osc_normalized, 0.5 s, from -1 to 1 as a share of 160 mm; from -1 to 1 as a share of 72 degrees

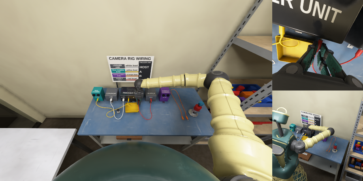R 682 -26 56, -2 0 -100, 0 -100 0, 11. Base. Camera 131 0 781, 70 0 -72, 0 -100 0

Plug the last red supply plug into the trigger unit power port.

[0.078, 0.001, -0.002, 0.000, 0.000, 0.000, 0.90, 0.000, 0.000, 0.000]
